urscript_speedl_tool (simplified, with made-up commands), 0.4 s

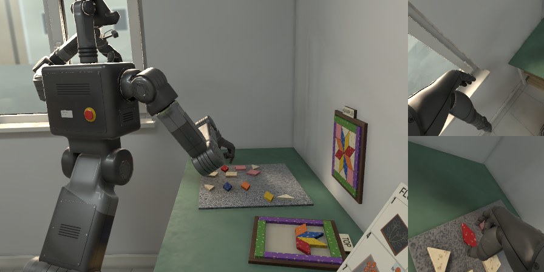R 76 484 1479, 0 100 0, 85 0 52, 34, tips 15 13 124, 15 80 125, 7 44 74, -9 40 65, -22 39 59. L -429 49 1611, 0 100 0, -39 0 -92, 96, tips 15 12 123, 21 -106 124, 4 -106 125, -13 -107 122, -28 -104 102. Base. Camera 527, -1 23 97, 100 4 0

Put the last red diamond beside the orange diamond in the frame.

right: speedl(in_tool([-0.004, -0.001, 0.000, 0.00, 0.00, 0.00]), a=5)
right: rq_move(167)
right: set_thumb([0.000, 0.000, 0.000])
right: set_index([0.000, 0.000, 0.000])
right: set_middle([0.000, 0.000, 0.000])
right: set_ring([0.000, 0.000, 0.000])
right: set_little([0.000, 0.000, 0.000])
left: speedl(in_tool([0.000, 0.000, 0.000, 0.00, 0.00, 0.00]), a=5)
left: rq_move(0)
left: set_thumb([0.000, 0.000, 0.000])
left: set_index([0.000, 0.000, 0.000])
left: set_middle([0.000, 0.000, 0.000])
left: set_ring([0.000, 0.000, 0.000])
left: set_little([0.000, 0.000, 0.000])
set_base([0.000, 0.000, 0.000])
